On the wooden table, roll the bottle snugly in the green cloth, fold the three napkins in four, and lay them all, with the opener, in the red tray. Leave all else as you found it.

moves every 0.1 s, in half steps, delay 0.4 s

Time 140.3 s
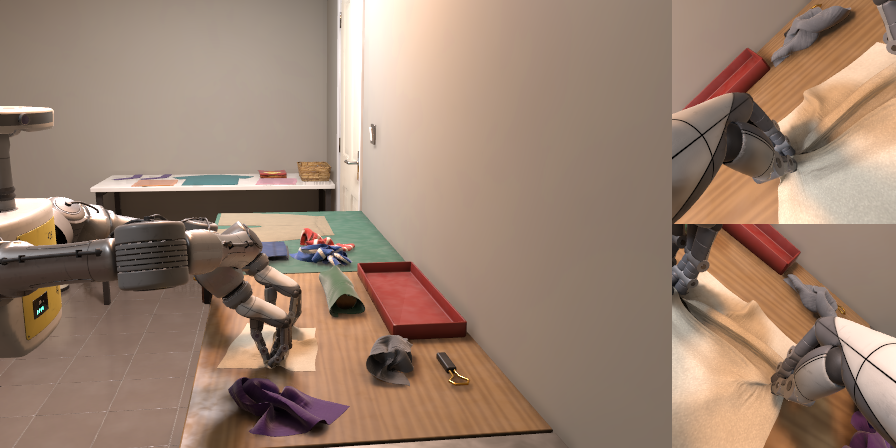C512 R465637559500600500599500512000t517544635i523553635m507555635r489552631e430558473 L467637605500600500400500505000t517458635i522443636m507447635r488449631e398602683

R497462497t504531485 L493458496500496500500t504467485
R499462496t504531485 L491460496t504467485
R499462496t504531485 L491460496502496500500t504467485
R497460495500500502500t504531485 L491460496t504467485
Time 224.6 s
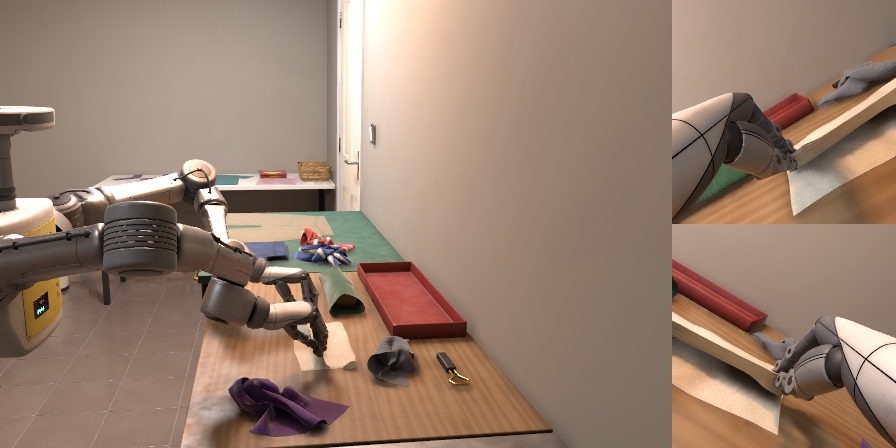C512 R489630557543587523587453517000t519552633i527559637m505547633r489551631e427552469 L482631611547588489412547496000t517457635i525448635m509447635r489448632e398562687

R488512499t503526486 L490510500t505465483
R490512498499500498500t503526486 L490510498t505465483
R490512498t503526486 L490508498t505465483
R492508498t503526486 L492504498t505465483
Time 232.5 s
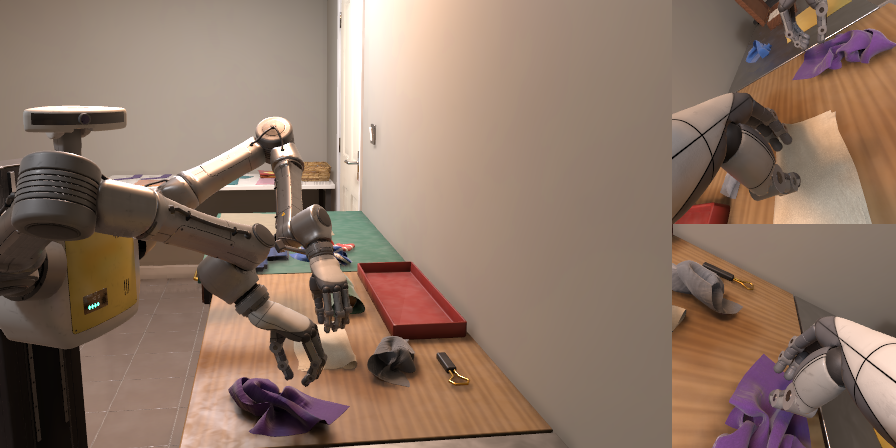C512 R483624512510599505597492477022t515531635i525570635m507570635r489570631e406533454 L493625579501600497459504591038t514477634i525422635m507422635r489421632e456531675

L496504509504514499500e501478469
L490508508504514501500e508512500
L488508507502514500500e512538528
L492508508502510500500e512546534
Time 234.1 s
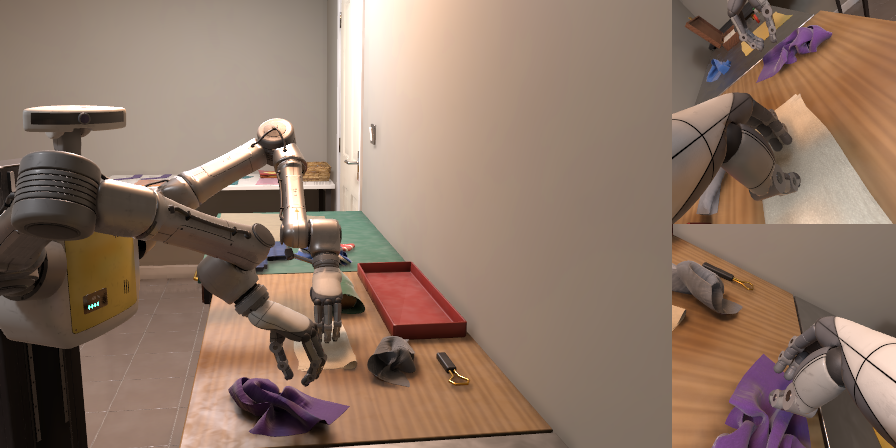C512 R483623512510599505597492477022t515531635i525570635m507570635r489570631e406533454 L491635585500600500488500599038t514477634i525422635m507422635r489421632e457533674

hold
hold
hold
hold
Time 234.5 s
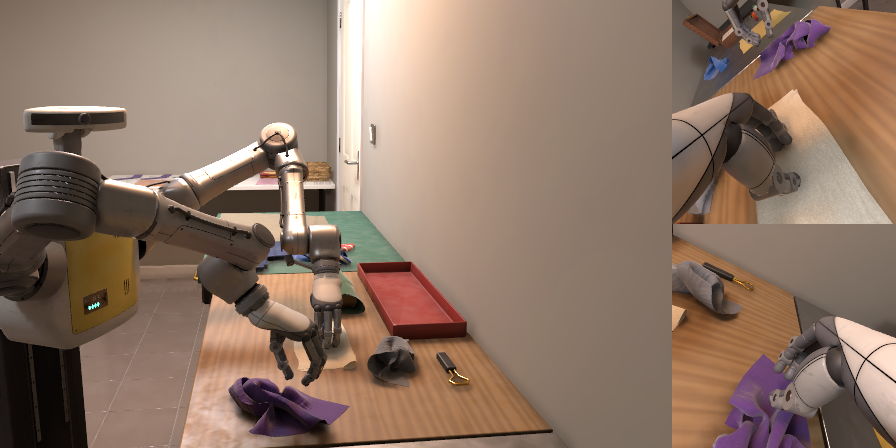C512 R483623512510599505597492477022t515531635i525570635m507570635r489570631e406533454 L491638585500600500488500599038t514477634i525422635m507422635r489421632e459535674

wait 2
L496500499
L496504499
L496506499
L498506500
L498508500
hold
Li500499501
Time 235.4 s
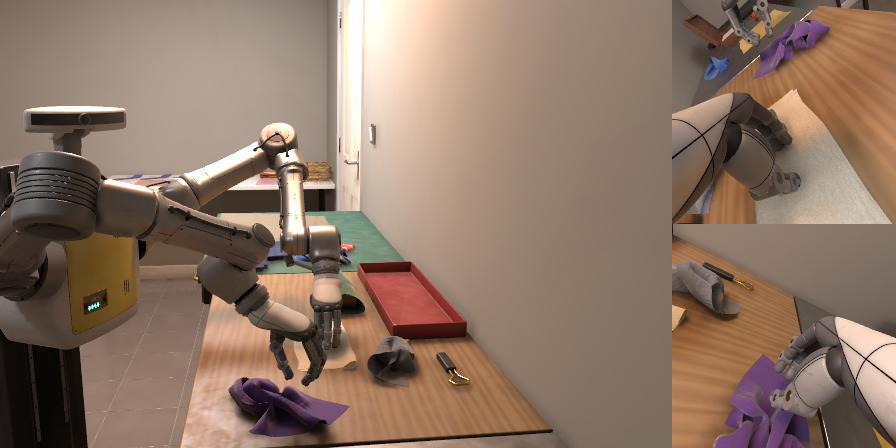C512 R483623512510599505597492477022t515531635i525570635m507570635r489570631e406533454 L491638585500600500488501599038t514477634i525422635m507422635r489421632e459535674

Lt500499500m500499500
hold
Lm500498501
Lt500498500m500499500
L498506501t501496500i500503500m500503500r500504500
Lt501495500i500505500m500505500r500506500
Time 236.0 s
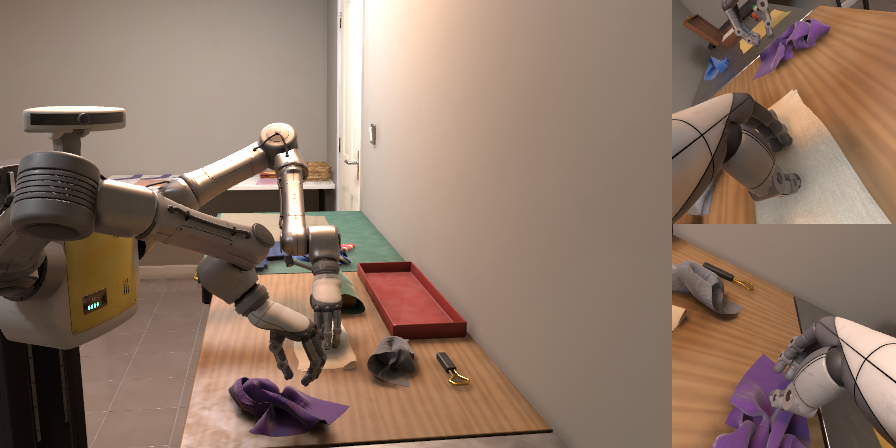C512 R483623512510599505597492477022t515531635i525570635m507570635r489570631e406533454 L491638584500600499488501599039t514478634i525423635m507422635r489421632e459535674

Lt501495500r500506500
Lt501496500i500505500m500505500r500506500
Lt501496500i500505500m500505500r500506500
Lt501496500i500505500m500505500r500506500
L498508501t501495500i500506500m500505500r500506500
Lt501495500i500506500m500505500r500506500
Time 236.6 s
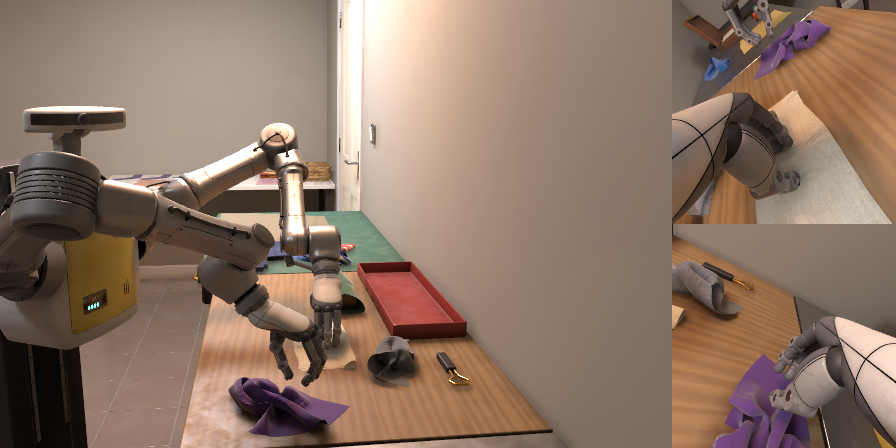C512 R483623512510599505597492477022t515531635i525570635m507570635r489570631e406533454 L491638584500600499488501599032t514475634i525426635m507426635r489427632e459536674

L497508503502500500500t501494500i500506500m500505500r500506500
Lt501494500m500505500r500506500
L497508503t501494500i500501499m500505500r500506500
Lt501494500m500505500r500506499
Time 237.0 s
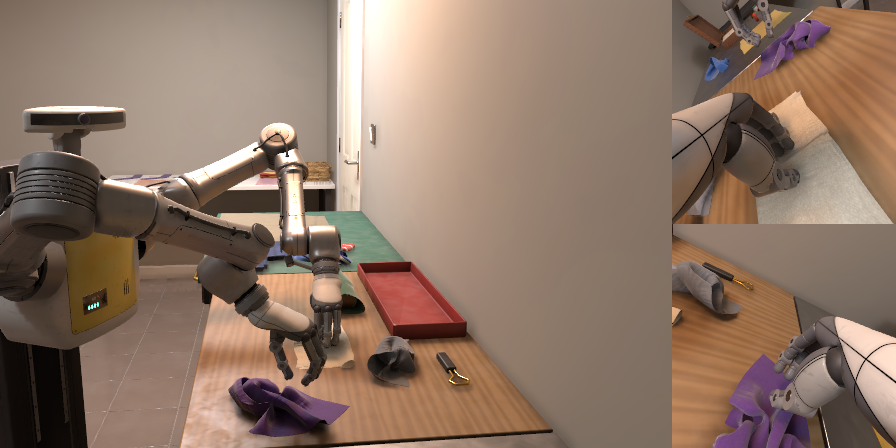C512 R483623512510599505597492477022t515531635i525570635m507570635r489570631e406533454 L491638584500600499488501599024t515472634i525431636m507432635r489434632e459536674

Lt501493500m500505500r500506499
Lt501493500m500505500
L496506499t500498499m500506499r500503500
Li500499500m500506500
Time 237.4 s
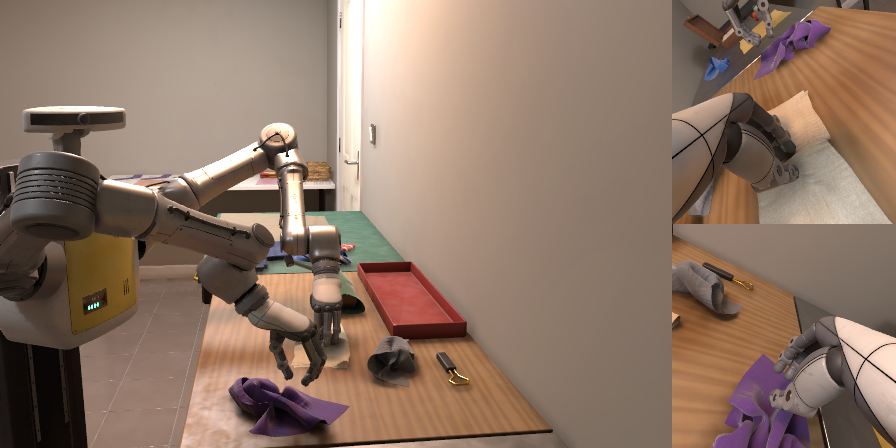C512 R483623512510599505597492477022t515531635i525570635m507570635r489570631e406533454 L491638584500600500488501599014t516467635i525435636m507439635r489442632e459536674

Lt501490497i499502499m500501499r500497500
Lt503478493i498509497m499503497r500496500
L498506501t504468488i498514495m499505496
Lt503470487i498514495m499508496
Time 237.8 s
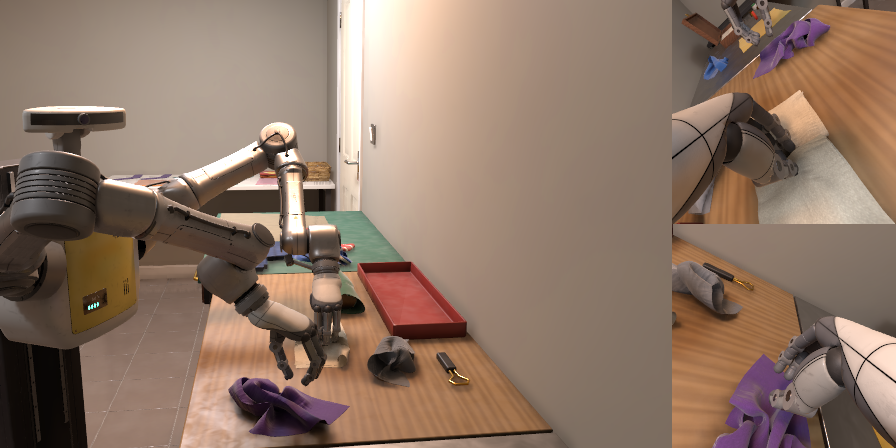C512 R483623512510599505597492477022t515531635i525570635m507570635r489570631e406533454 L491638585500600500488500599007t516463635i525435635m507445635r489448631e459535674

Lt503472487
L498508500t503473487
Lt503472487
Lt503472487
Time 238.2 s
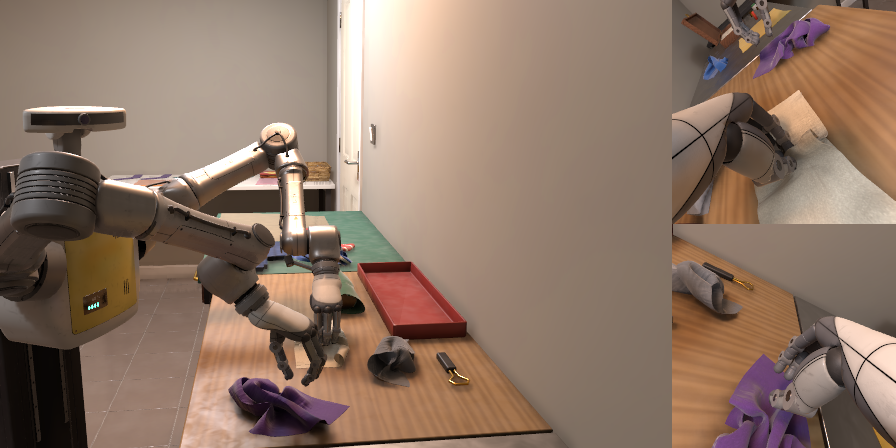C512 R483623512510599505597492477022t515531635i525570635m507570635r489570631e406533454 L491638585500600500488500599000t517456633i524439634m506445635r489445631e459535674

L498508501t503472487
Lt503472487
Lt503472487
Lt503472487
L498506501t503472487
Lt503472487
Lt503472487
L498508501t503472487
Lt503472487
Lt503472487
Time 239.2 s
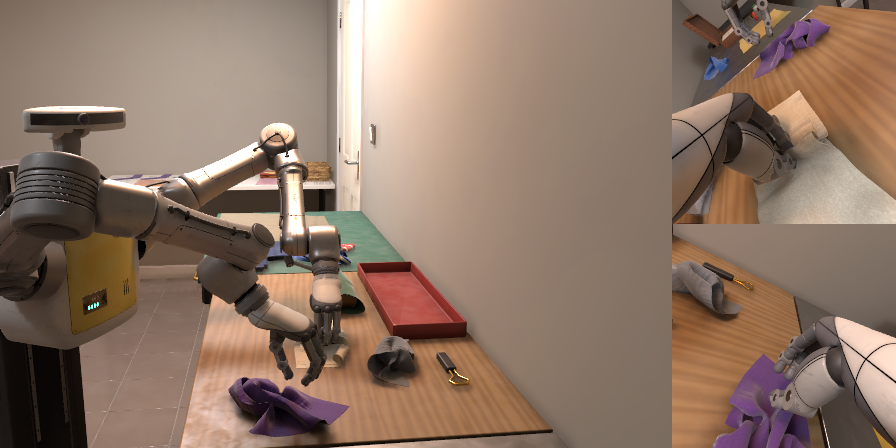C512 R483623512510599505597492477022t515531635i525570635m507570635r489570631e406533454 L491638585500600500488500599000t518455633i524439634m506445635r489445631e459536674

Lt503472487
L498506501t503472487
Lt503472487
Lt503472487
Lt503472487
L498508500t503472487
Lt503472487
Lt503472487
Lt503472487
L498498500t503472487
L498494500t503472487e501508504
L498488500t503472486i499513495m500510495r500501500e500510510
L496480501t503472487m500511495e497508514
L496474501t503472487e495502511
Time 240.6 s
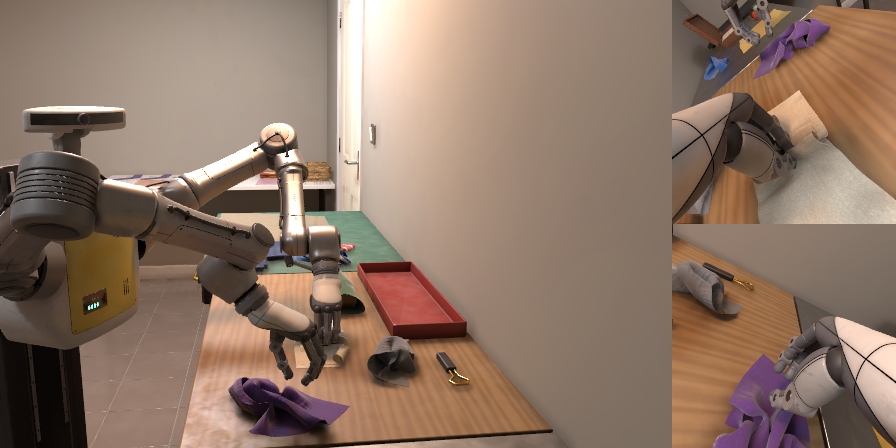C512 R483623512510599505597492477022t515531635i525570635m507570635r489570631e406533454 L491638585500600500488500599000t518455634i524439634m506444635r489445631e459536674

L496474501t503472487
L498472500t503472486
L498472500t503472486
L496476499t503472486
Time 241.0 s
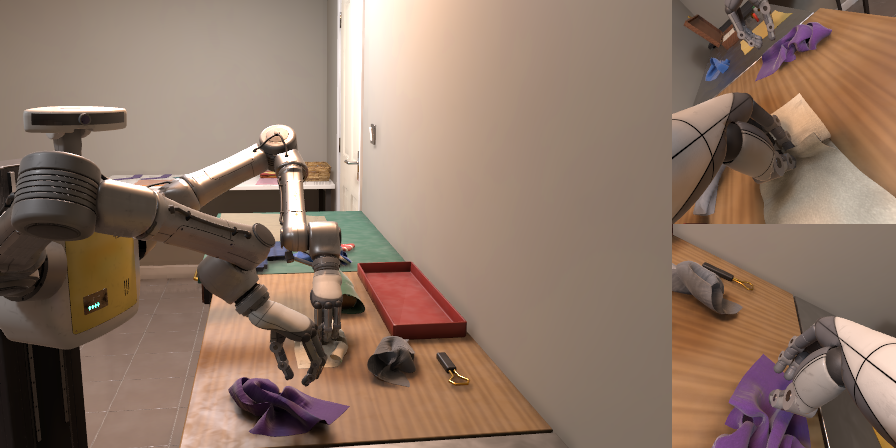C512 R483623512510599505597492477022t515531635i525570635m507570635r489570631e406533454 L491635585500600500488500599000t518455634i525439634m506444636r489446631e458537676

L496480499t503472486
L498486500502498500500t503472486
Lt503472486
L499498498500500500500t503472486
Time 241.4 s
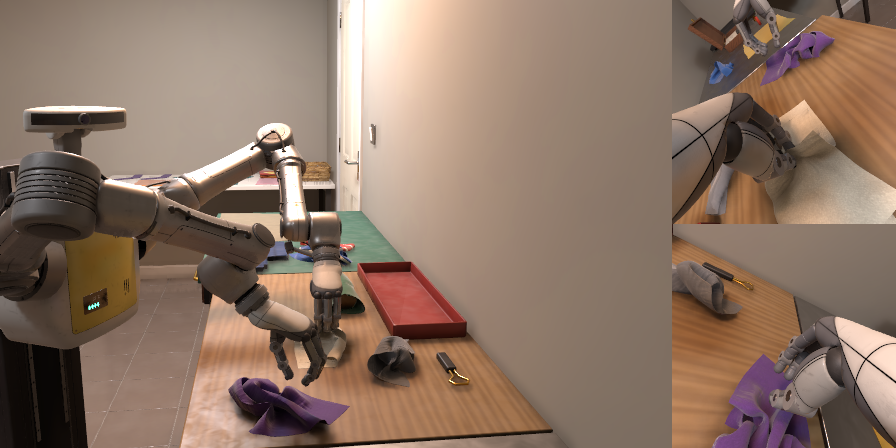C512 R483623512510599505597492477022t515531635i525570635m507570635r489570631e406533454 L491629585500600500488500599000t518455634i525439634m506444636r489446631e456536679

Lt503472486
Lt503472486
Lt503472486
Lt503472486
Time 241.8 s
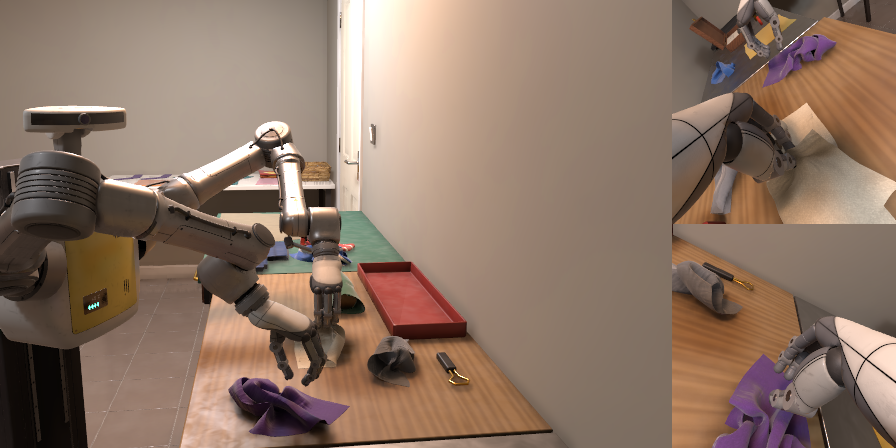C512 R483623512510599505597492477022t515531635i525570635m507570635r489570631e406533454 L491627585500600501487499599000t518455634i525439634m506444636r489446631e455534679

L498504500t503472486
L498510500t503472486
L498516500t503472486
L498522500t503472486
L498524500t503472486
L498524500498500500500t503472486
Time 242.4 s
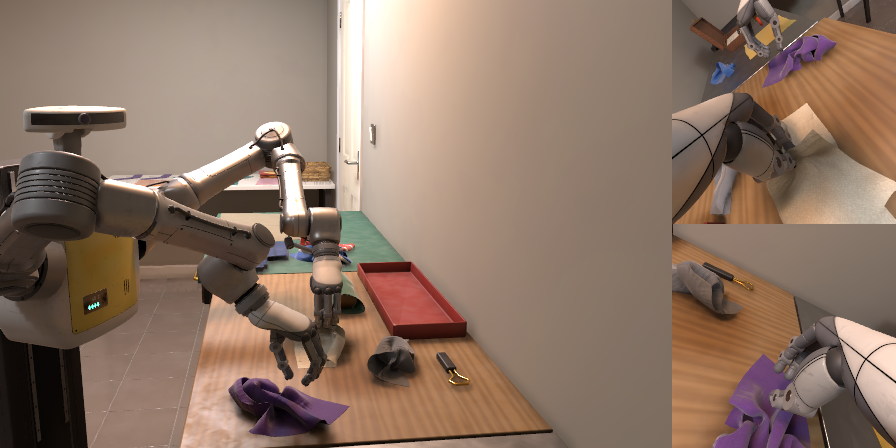C512 R483623512510599505597492477022t515531635i525570635m507570635r489570631e406533454 L491627585500600501487499599000t518455634i525439634m506444636r489446631e455535679

L498522500t503472486e511508488
L498516500t503472486e509504488
L498510500t503472486
L498504500t503472486
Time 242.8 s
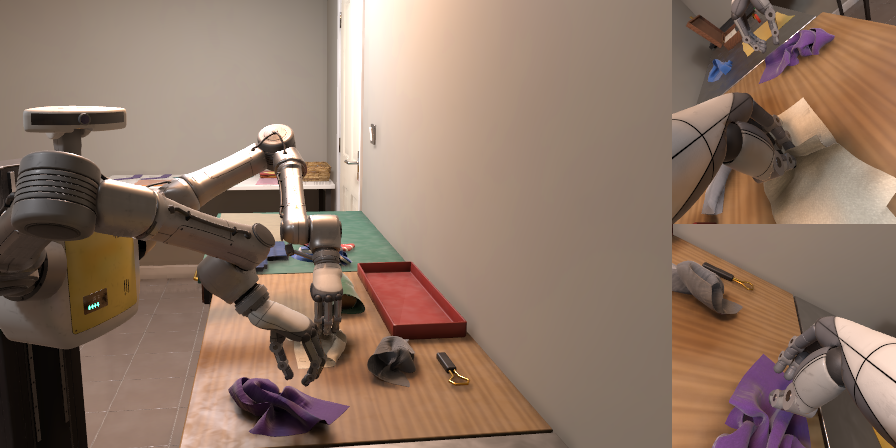C512 R483623512510599505597492477022t515531635i525570635m507570635r489570631e406533454 L491632585500600501487499599000t518455634i525439634m506444636r489446631e457537678

Lt503472486
Lt503472486
Lt503472486
Lt502476489i498511496m500508496r500498501
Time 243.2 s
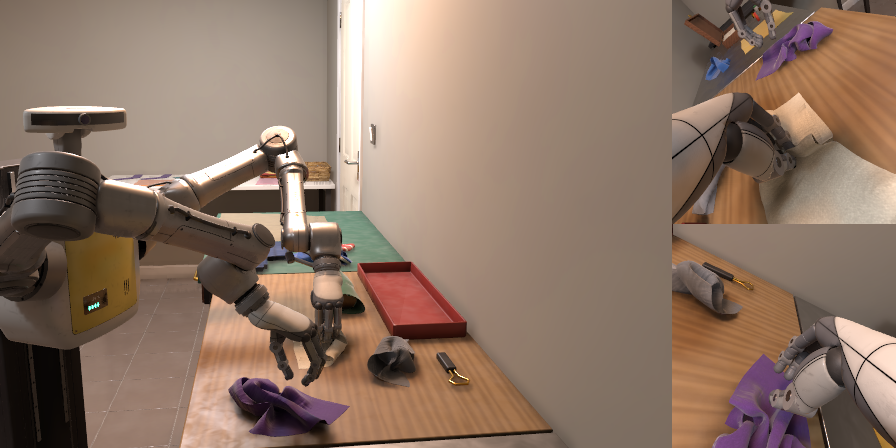C512 R483623512510599505597492477022t515531635i525570635m507570635r489570631e406533454 L491636584500600500488500599000t518455634i525439634m506444636r489446631e458538676

Lt499495496i499499499m501495498r500488501
Lt497518500i500485501m500486499r500475501
Lt496526501i500481501m500481500r500482500
Lt496525502i500484501m500485500r500491499
Lt498512500m500488500r500493499
Lt500503500i500498500m500494500
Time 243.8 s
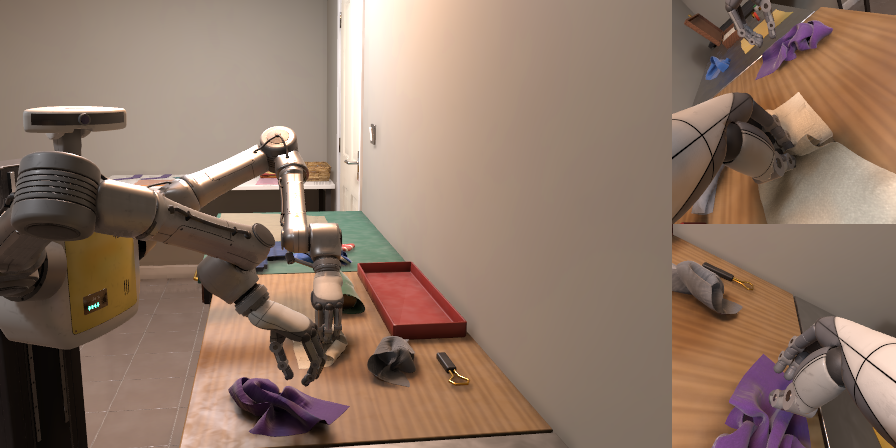C512 R483623512510599505597492477022t515531635i525570635m507570635r489570631e406533454 L491636585500600500487500599000t518454632i524437634m507440635r489438632e458538676

hold
hold
hold
hold
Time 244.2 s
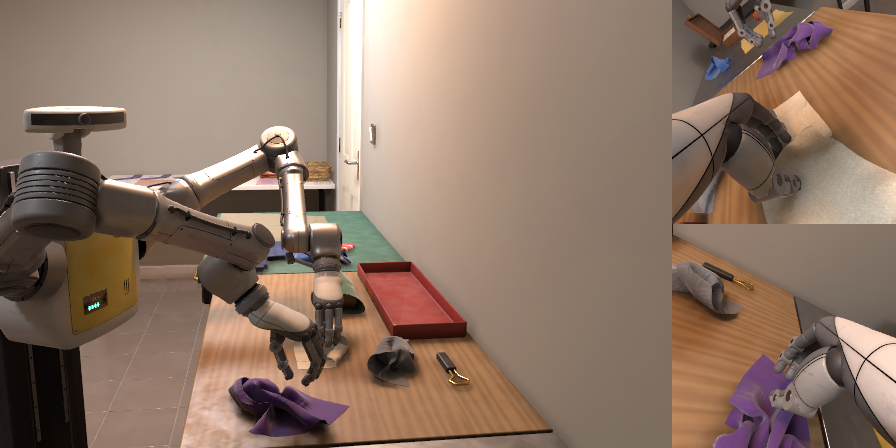C512 R483623512510599505597492477022t515531635i525570635m507570635r489570631e406533454 L491636585500600500487500599044t514480634i524419635m507420635r489420631e458538676

hold
L496504499
L494508499500502500500
L494506499
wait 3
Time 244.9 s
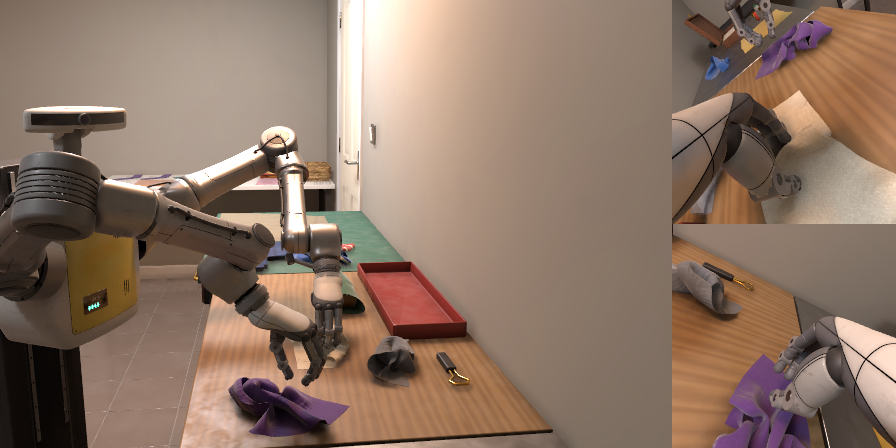C512 R483623512510599505597492477022t515531635i525570635m507570635r489570631e406533454 L491637585500600500488500599045t514480634i524419635m507419635r489418631e459538676

hold
L496502499
L496504499
L496504499
L498506501
hold
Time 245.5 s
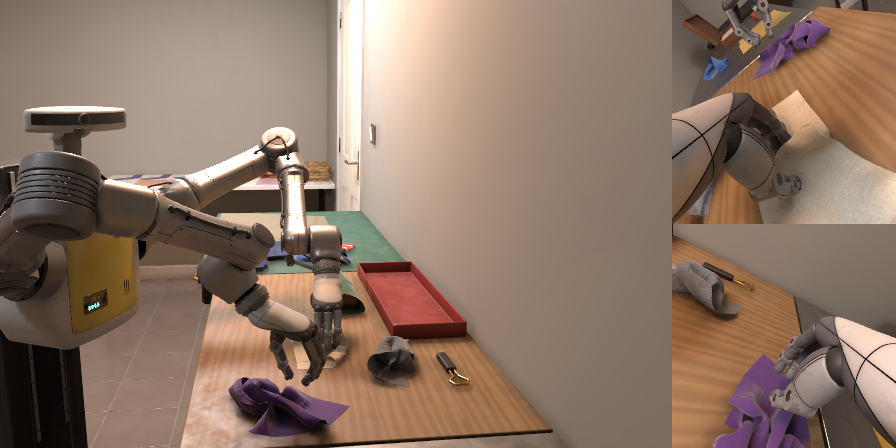C512 R483623512510599505597492477022t515531635i525570635m507570635r489570631e406533454 L491638584500600500488500599045t514480634i525419635m507419635r489418631e459538676

Lm500499501
Li501500501
hold
hold
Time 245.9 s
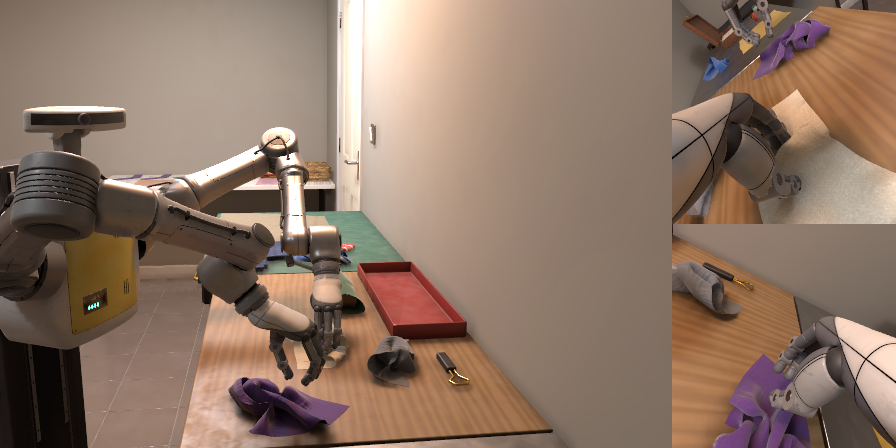C512 R483623512510599505597492477022t515531635i525570635m507570635r489570631e406533454 L491638584500600499488501599045t514480634i524419635m507419635r489418631e459539676

hold
Lt500503500i501496500m500495500r500497500
L496506501t499507500i501491500m500491500r500494500
L496504501t498512500i501486500m500486500r500491500
Lt498516499i500482499m499484500r500490500
Lt497517498i500481498m499482499r500489500
Lt497517498i500481498m499481499r500489500
Lt498510500i500491500m500481499r500489500
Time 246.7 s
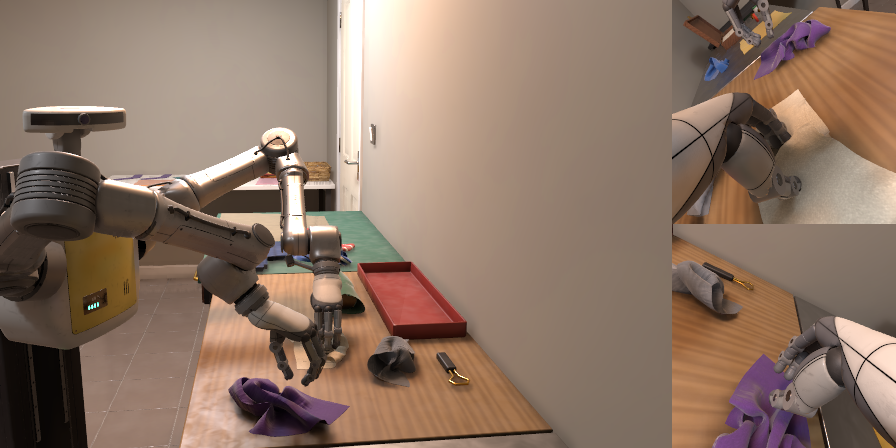C512 R483623512510599505597492477022t515531635i525570635m507570635r489570631e406533454 L491638584500600499488501599049t513482634i525417635m507415635r488415631e459539676

Lt499505501m500483498r500490500
L499502498t500502501i499501502m500485498r500490500
L498502500t499504499m500490499
Li500497500m500505502
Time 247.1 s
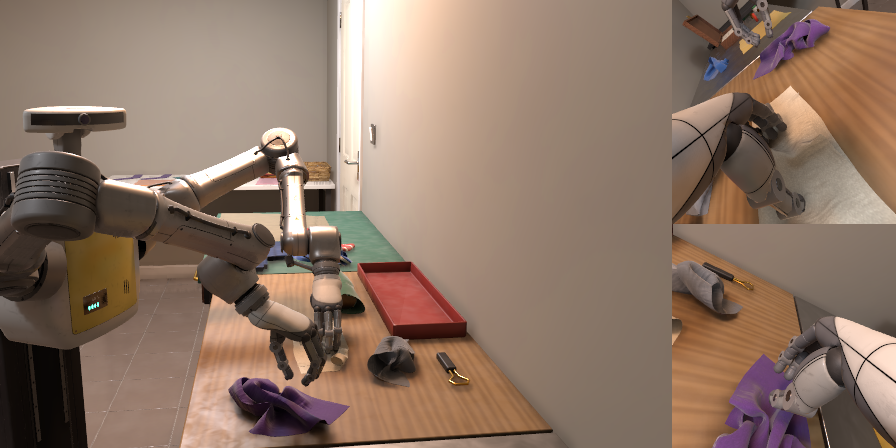C512 R483623512510599505597492477022t515531635i525570635m507570635r489570631e406533454 L491638585500600499488501599092t510502633i525393634m506396634r488401632e459539676

L498504500t500504499i500497499m501511503
Lt500502500i500497499m501510502
Lm500506501
Lt500499500i500497499m500506501
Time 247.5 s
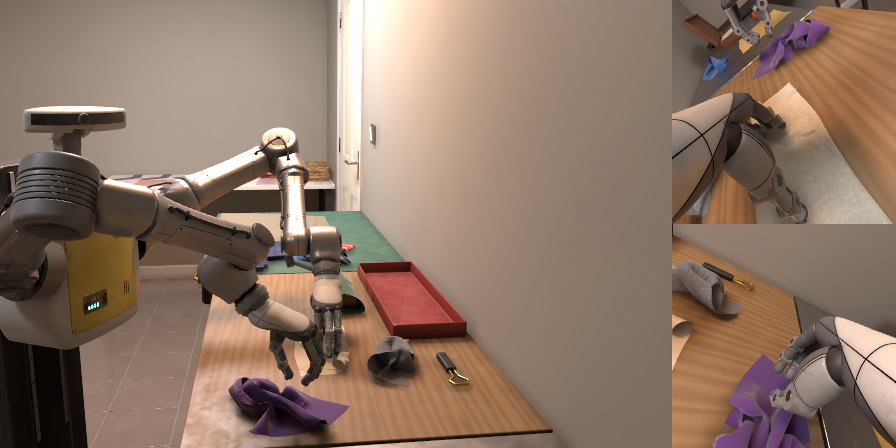C512 R483623512510599505597492477022t515531635i525570635m507570635r489570631e406533454 L491638584500600500488500599104t509508633i525390636m506375632r488388632e459539676

Lm500507501
L496504501i500499500m500507502
Lt500498501i500501501m500507502
Lm500507502
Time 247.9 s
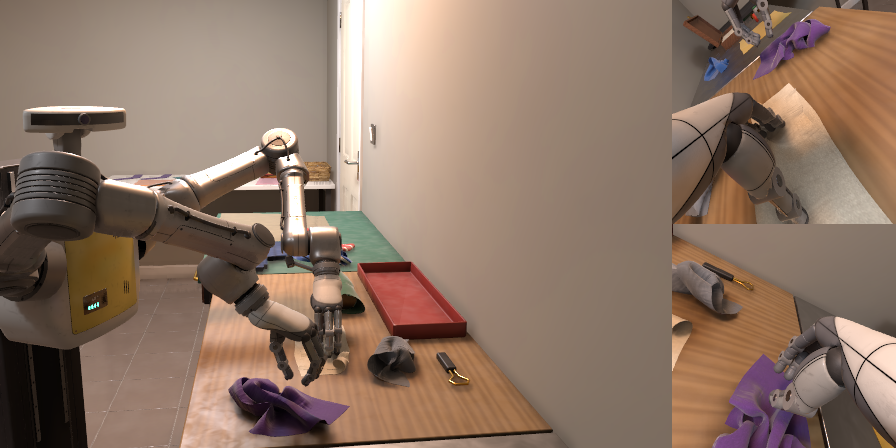C512 R483623512510599505597492477022t515531635i525570635m507570635r489570631e406533454 L491638584500600499488501599104t509512632i525388635m507383634r488388632e459539676

Lm500507502
Lt500498500m500507502
Lm500507502
hold
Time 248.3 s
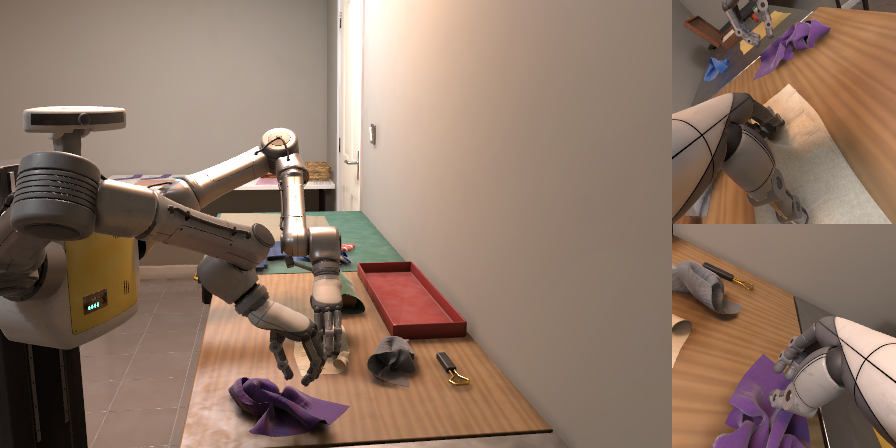C512 R483623512510599505597492477022t515531635i525570635m507570635r489570631e406533454 L491638584500600499488501599104t509511632i525386634m506385635r488388632e459539676

Lt500499500m500508501
Lt500498500
hold
L497504503t500498500
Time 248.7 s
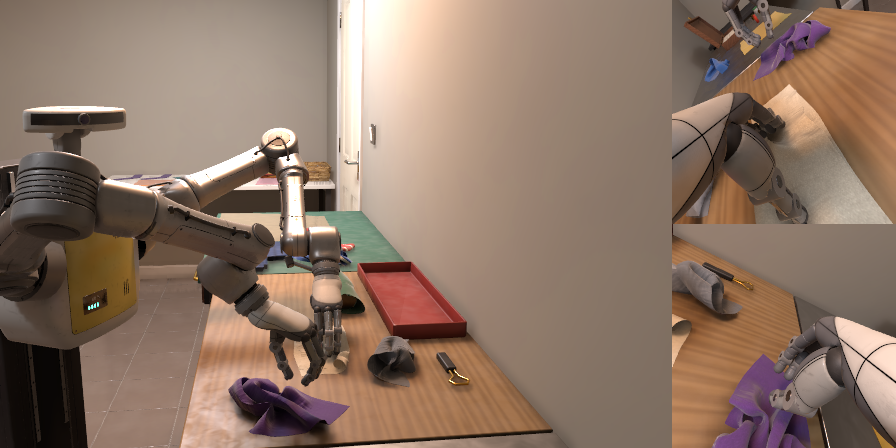C512 R483623512510599505597492477022t515531635i525570635m507570635r489570631e406533454 L491638584500600498488502599104t509510633i525389635m506386635r488388632e459539676

Lt500498501
hold
Lt500501500
Lt500502500
L498506501t500502499
Lt500502499m500505501
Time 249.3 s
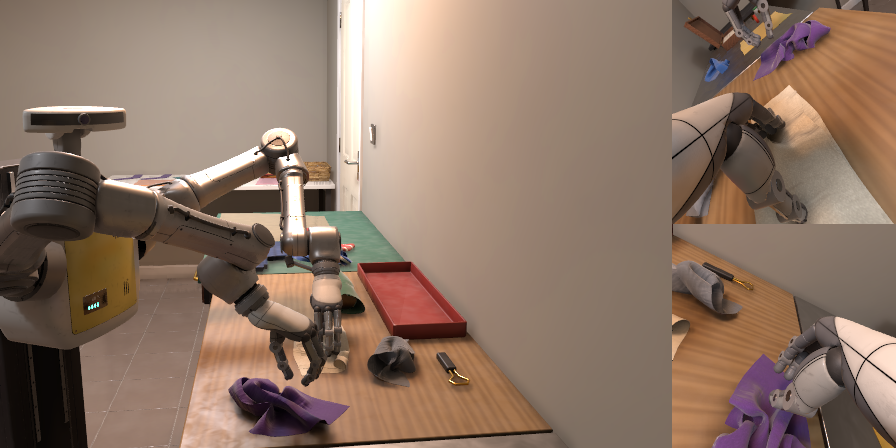C512 R483623512510599505597492477022t515531635i525570635m507570635r489570631e406533454 L491638584500600498488502599103t509508633i525389635m506388635r488387632e459539676

Lt500501499
Lt500501500m500504501
hold
Lt500500501
Lm500503502
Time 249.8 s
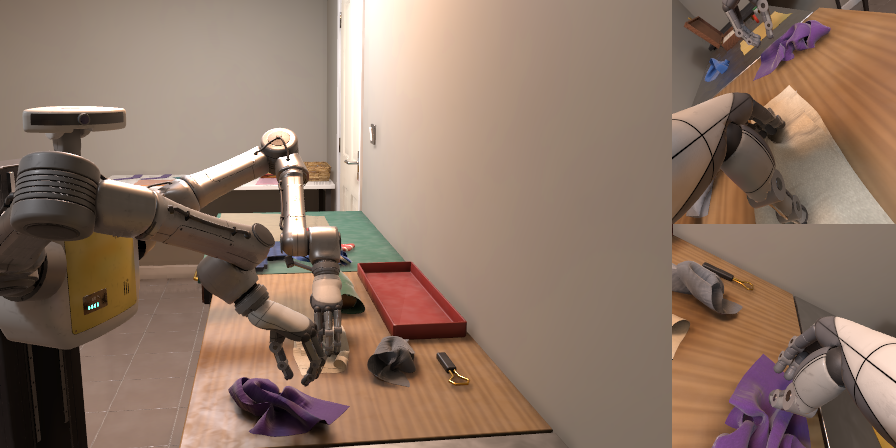C512 R483623512510599505597492477022t515531635i525570635m507570635r489570631e406533454 L491638584500600498488502599104t509510632i525389635m506389635r488387632e459539676

L498498500500500500500
L498492501502500500500
L498488501506498501500m501502500
L496482499m500500499
L496480499m500497499
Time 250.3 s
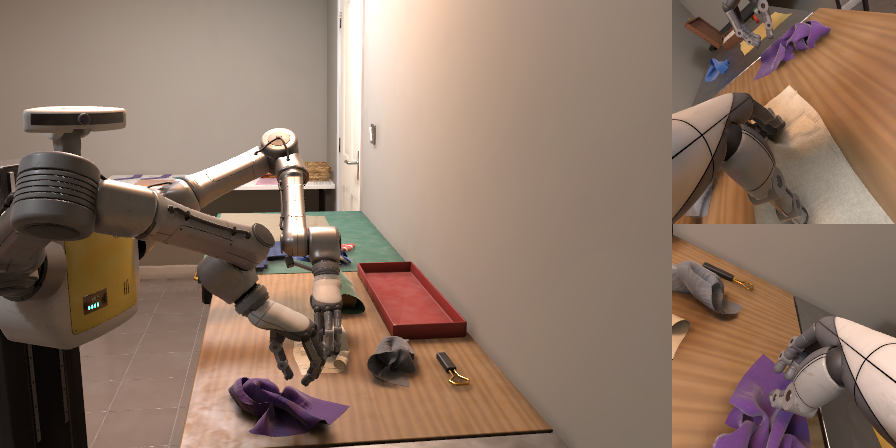C512 R483623512510599505597492477022t515531635i525570635m507570635r489570631e406533454 L491638584500600498488502599104t509510633i525389635m506389635r488387632e459539676

L498486500m500496499
Lm500497499
hold
hold
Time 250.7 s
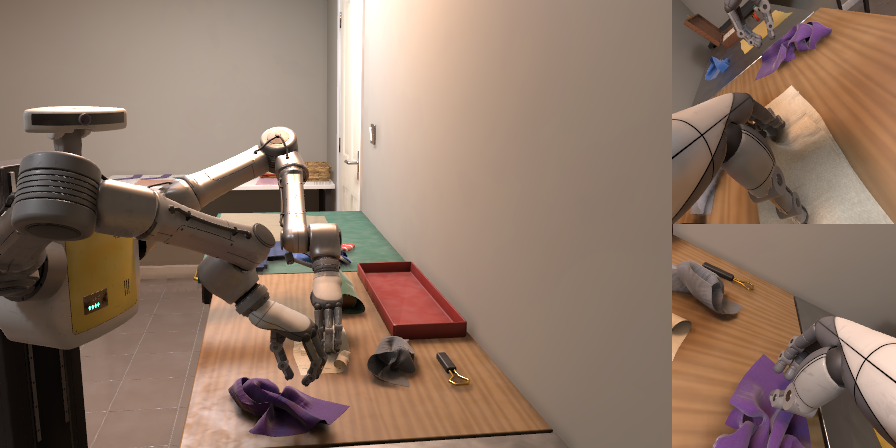C512 R483623512510599505597492477022t515531635i525570635m507570635r489570631e406533454 L491636584500600500488500599104t509510633i525389635m507391636r488387632e458538677

L497498495t501496501i500501500m500502500r500501500
L498498493499500498500t501493501i500504500m500506500r500505500
L498496493t502490500i500507500m500509500r500508500
L497496495t502490500i500506499m500510500r500510500
L498498493t502490500m500510500r500510500
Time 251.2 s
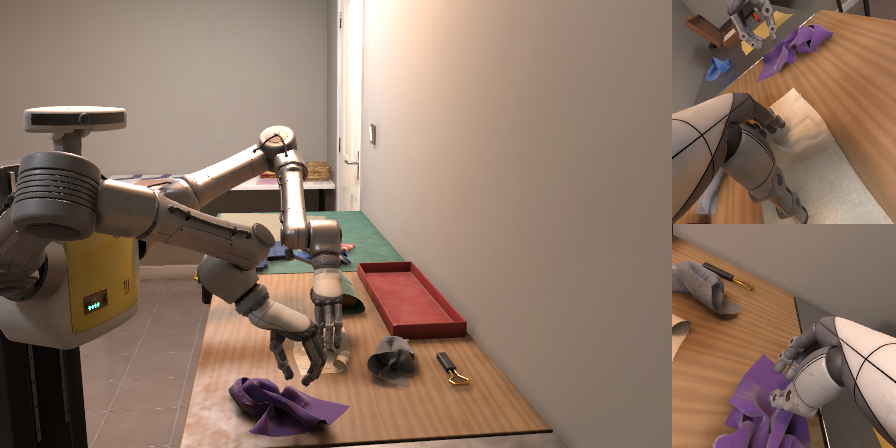C512 R483623512510599505597492477022t515531635i525570635m507570635r489570631e406533454 L491634584499600500488500599104t509510633i525389635m507387635r488387632e458537677

L498498493t502490500i500505499m500510500r500510500
L497498495498500500500t501496500i500507500m500506500r500510500
L497498495t501496500i500509500m500505500r500504500
L497498495i500504500m500505500r500503500
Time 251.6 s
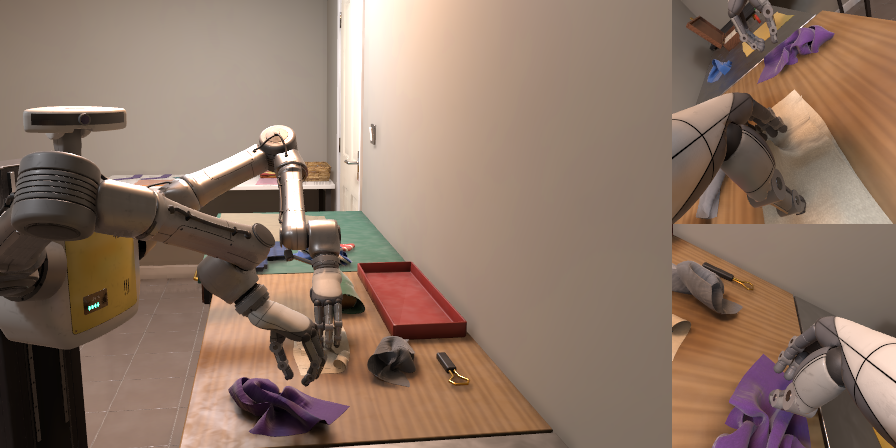C512 R483623512510599505597492477022t515531635i525570635m507570635r489570631e406533454 L491634583500600499488501599085t511499634i524398636m507397635r488396632e458537676

L497498495i500503500
L497498495t500493500i500503500m500502500r500502500
Lt500499500i501501500
Li501500500
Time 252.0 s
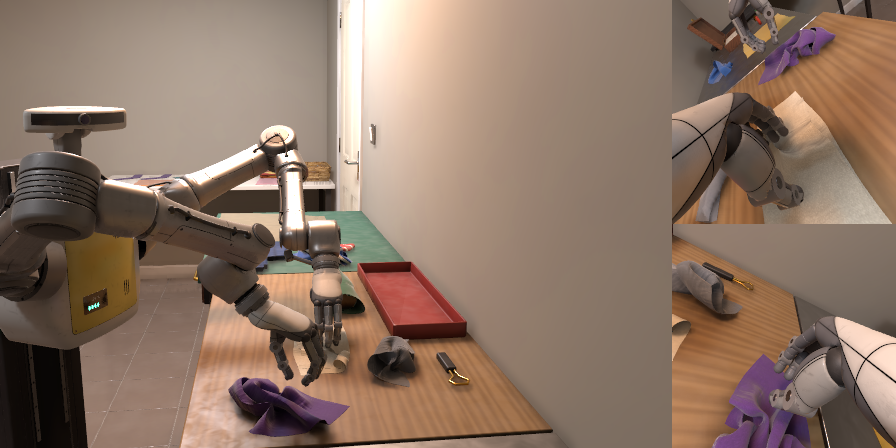C512 R483623512510599505597492477022t515531635i525570635m507570635r489570631e406533454 L491634582501600499488501599068t512491634i524407636m507406635r488408632e458537676

L499498498
hold
L496500499
L496504499
